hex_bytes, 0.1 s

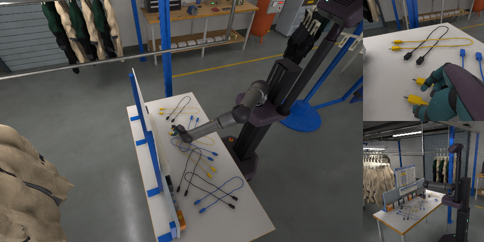R -46 1050 782, -59 79 19, 30 0 95, 17, tips 15 25 124, 15 69 125, 6 43 75, -10 40 66, -22 39 60. Base. Camera 1087, 1 76 65, 100 -1 0

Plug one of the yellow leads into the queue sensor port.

7F57F7828800800800D2E800800800800800800800800800800800800800800800800800800
